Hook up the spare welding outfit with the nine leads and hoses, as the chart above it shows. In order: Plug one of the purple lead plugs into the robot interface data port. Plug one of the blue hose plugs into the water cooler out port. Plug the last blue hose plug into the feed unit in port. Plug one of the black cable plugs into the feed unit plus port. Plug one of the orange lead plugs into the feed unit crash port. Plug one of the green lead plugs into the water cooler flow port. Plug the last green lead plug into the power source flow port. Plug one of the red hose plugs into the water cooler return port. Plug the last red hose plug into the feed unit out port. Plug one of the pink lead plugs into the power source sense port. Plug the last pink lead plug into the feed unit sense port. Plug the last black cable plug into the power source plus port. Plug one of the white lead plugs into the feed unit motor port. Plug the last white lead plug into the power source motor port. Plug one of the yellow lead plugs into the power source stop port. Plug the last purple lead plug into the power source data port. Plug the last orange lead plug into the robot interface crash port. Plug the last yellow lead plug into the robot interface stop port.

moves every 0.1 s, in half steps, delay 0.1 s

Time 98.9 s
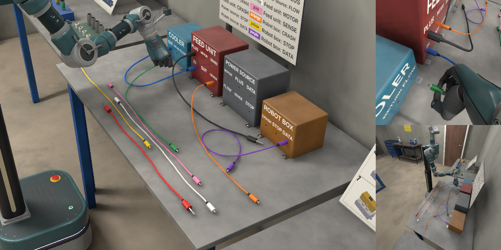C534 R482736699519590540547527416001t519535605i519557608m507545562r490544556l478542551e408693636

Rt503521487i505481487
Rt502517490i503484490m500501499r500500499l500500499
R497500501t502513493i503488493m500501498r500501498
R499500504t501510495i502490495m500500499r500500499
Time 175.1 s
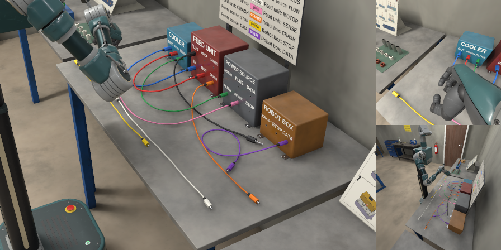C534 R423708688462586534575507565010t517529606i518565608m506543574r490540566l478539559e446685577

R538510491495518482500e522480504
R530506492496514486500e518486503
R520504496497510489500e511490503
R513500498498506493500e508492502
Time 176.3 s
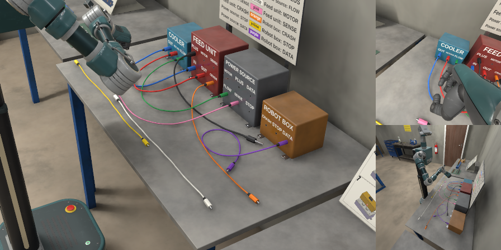C534 R432712685479592534584499554010t517529606i518565608m506543574r490540566l478539559e450682577

R453582475500500508500i500501500e467524469
R453586475498500508500e469522472
R462578480498500506500e470520476
R476562489501500504500e477516485
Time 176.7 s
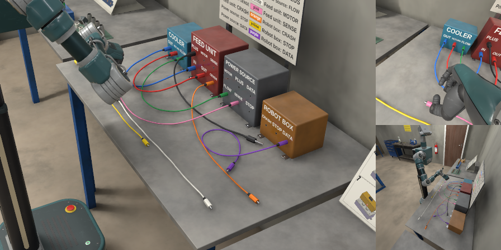C534 R424727680474591534584504554013t517527606i517567608m506543574r490540566l478539559e443687572

R489544495
R498522499
hold
hold
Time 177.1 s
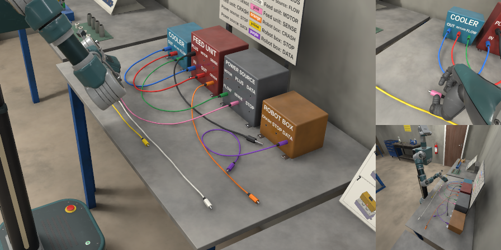C534 R421737679472590534584505554013t517527606i517567608m506543574r490540566l478539559e439690570

hold
R498514501
R498528499498500501500
R496534499
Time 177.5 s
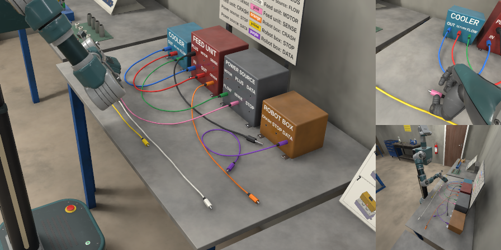C534 R421740679472590533584506554013t517527606i517567608m506543574r490540566l478539559e438690570

R498532499499498502500
R498526499
R499518498
R498508499
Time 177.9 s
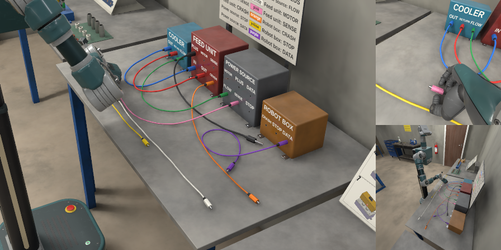C534 R421746679471590533583507555013t518527606i517567608m506543574r490540566l478539559e437691569

hold
hold
Rt500505500i500496500
hold
Ri500495500
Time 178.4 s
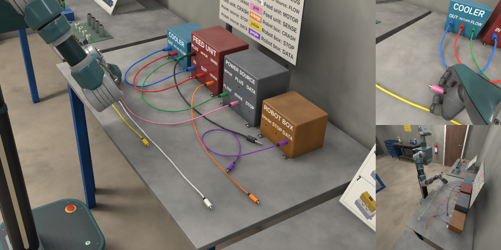C534 R421746679471590533583507555008t517530606i518564607m506543574r490540566l478539559e437691569

Ri500496500
Rt500501500i500496500
Rt500501500i500496500
Rt500502500i500496500
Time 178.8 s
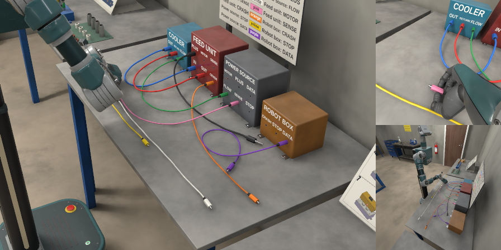C534 R421746679471590533583507555004t518532606i518561607m506543574r490540566l478539559e437691569

Rt500503500i500500501
Rt501503498i501497498r500500499
Rt501512493i502488493m500500497r500500497l501500498
R498502501t502520487i504481487
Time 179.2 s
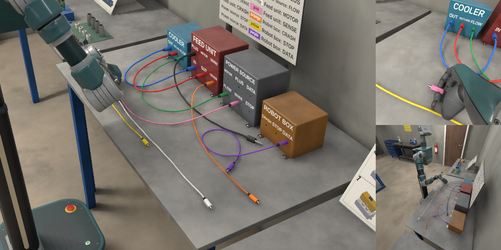C534 R421746678471590533584507555001t518535605i518558607m506543574r490540565l478539559e437691569

Rt502517490i504484490m500500497r500500497l501501497
Rt502513494i503487493m500500497r500500497
Rt501509496i502490495m500500497l501500498
Rm500500497r500500497l500500498
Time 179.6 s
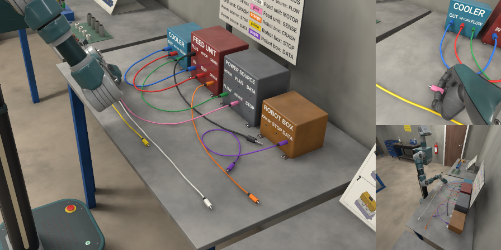C534 R421746679471590533584507555000t518535605i518558607m507543569r490540562l479540556e437691569

Rt501512494i502487493m500500497l500500498
Rt501509496i502490495m500500497r500501497l500500498
R498494501t501510495m500500497r500501497l500501498
R498480501m500500497l500501498e512490502
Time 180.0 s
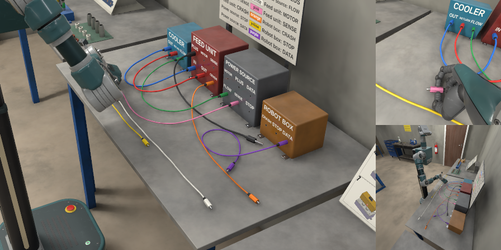C534 R421746679471590533583507555001t516535606i521557607m507543566r490541559l479540553e437691569

R507462498499504502500m500501498r500501498l500501498
R521442492498514501500t503510495m500501498
R541432483497526503500m500501499r500501499l500501499
R562432475497538503500t503511494i502489494m500501499r500501499
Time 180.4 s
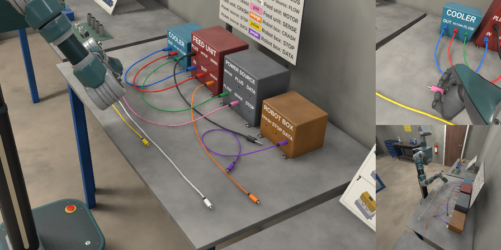C534 R424737677472590534587508549001t517535606i519558607m507544563r490542557l478541552e439689569

R578444471496544505500t502514492i502487492e515488486
R580456470496546505500t503516491i503485491r499501499e514490489
R580466470496548505500t502519489i502483489e509492492
R578474471497548503500t503521487i502481487e504494495
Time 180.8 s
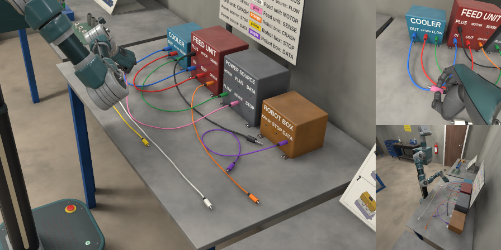C534 R443725670482590541598514514001t518535606i519557607m506545563r490543556l478542551e442687565

R577478473499546504500t504522485i505480485e503496497
R575482472499546504500e504498499
R576482470499548504500t504521487i505481487e505498504
R575482472499548504500t502516491i503484490l500500499
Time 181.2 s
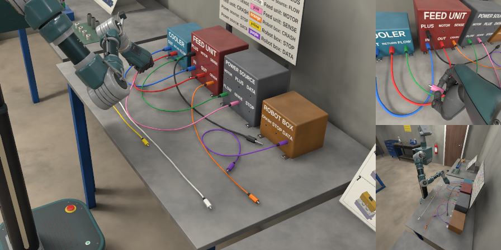C534 R461721663493589545596517480001t518536605i518558607m506545563r489543556l478542551e443686565

R575482472500546506500t502514492i503486491
R575480472501546504500t501510495i502490494m500500499r500501499
R578480471501546504500t501509495
R580482472501548504500e514492517
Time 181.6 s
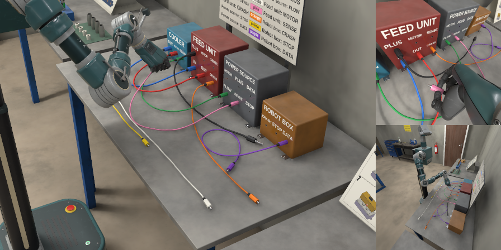C534 R476717658503589546585521452001t518535606i518558607m507545562r490543555l478542550e443686566

R584484469501548502500e518488518
R587486468501546502500
R588494470503544503500
R589508476503542503500
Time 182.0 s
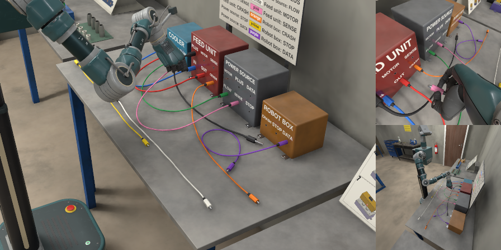C534 R497714650517588544560526424001t518535606i518558607m507545562r490543555l478542550e447684572

R574522489502532501500t501511495i502489494m500500501r500500501l501500501
R547528504500516500500t502514493i503487492
R522522509t502516491i503485490
R505510506t503518490i504483489
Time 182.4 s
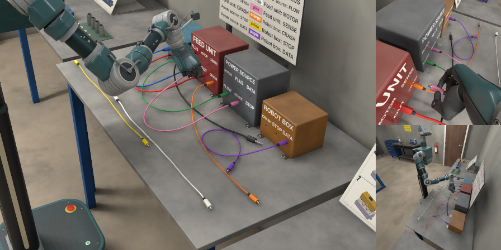C534 R509719649522588542548528417001t518535606i518557607m506545563r490543556l478542551e448683577

hold
Rt502513493i503487492m500500499r500500499l500500499
Rt501509495i502490494
hold
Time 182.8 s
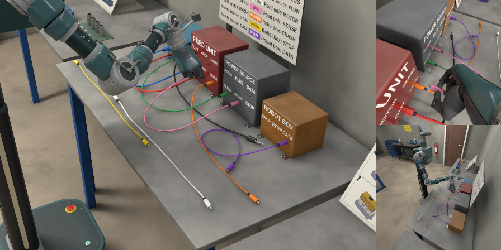C534 R510720649523588542548527417001t518535606i518557607m507545562r490543556l478542551e448683577

R507500506498500501500
R523500515496496507500e520482525
R533498522495494509500e526474533
R531498522495494509500t501511495i502489494m500500501l501500501
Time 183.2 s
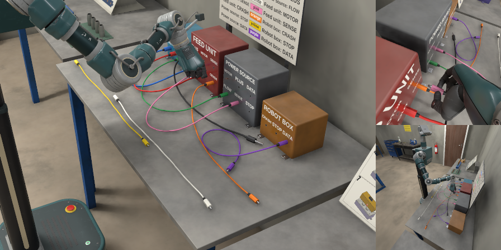C534 R514720652518590540549527417002t518535605i518557607m507545562r490543555l478542550e451680582

R519498514496494505500i502490494
R507498506t501510495
R499498502500500500500
hold
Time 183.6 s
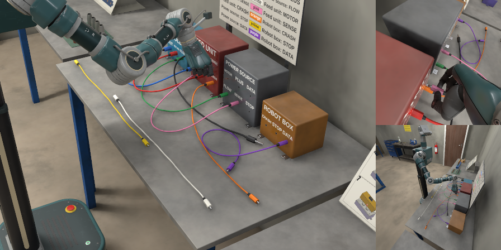C534 R517720654515591539550527418002t518535606i518557607m506545563r490543556l478542551e453678585

hold
R501498502
R505498504500502500500
R508498507
